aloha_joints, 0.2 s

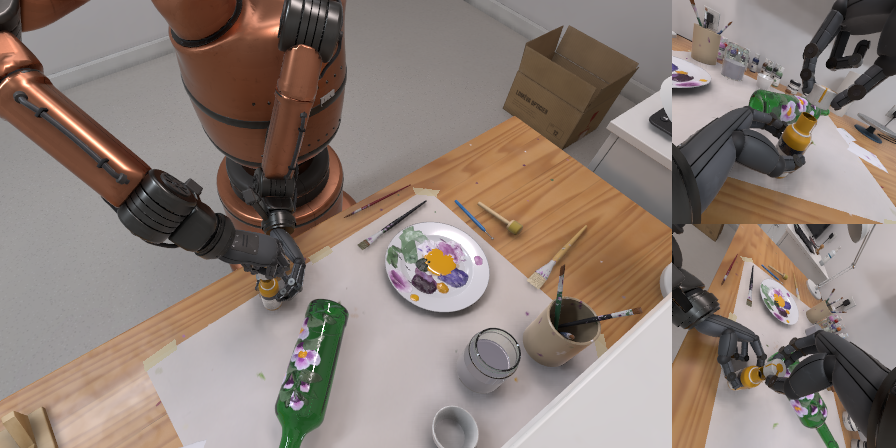R joints 60 64 48 93 -44 32 -60, 494 -274 879, 0 0 -100, 54 84 0, 18, tips 13 24 104, 20 55 105, 5 54 105, -8 37 47. L joints -34 112 0 64 15 -67 60, 492 -272 798, 45 -85 -26, -88 -47 0, 28, tips 13 -19 104, 20 -59 105, 6 -60 105, -8 -36 47. Torso joints 203. Camera 841 -376 1490, -47 33 -82, 57 82 0
[-0.592, 1.954, -0.003, 1.124, 0.267, -1.171, 1.055, 0.35, 0.013, -0.019, 0.104, 0.020, -0.059, 0.105, 0.006, -0.060, 0.105, -0.008, -0.036, 0.047, 1.050, 1.117, 0.845, 1.622, -0.772, 0.552, -1.053, 0.22, 0.013, 0.024, 0.104, 0.020, 0.055, 0.105, 0.005, 0.054, 0.105, -0.008, 0.037, 0.047, 0.203]

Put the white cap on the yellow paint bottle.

[-0.592, 1.956, -0.003, 1.123, 0.268, -1.169, 1.054, 0.17, 0.014, -0.035, 0.100, 0.019, -0.051, 0.103, 0.005, -0.051, 0.102, -0.008, -0.036, 0.047, 1.051, 1.123, 0.847, 1.617, -0.772, 0.559, -1.062, 0.04, 0.015, 0.037, 0.100, 0.019, 0.046, 0.102, 0.005, 0.049, 0.103, -0.008, 0.036, 0.047, 0.203]
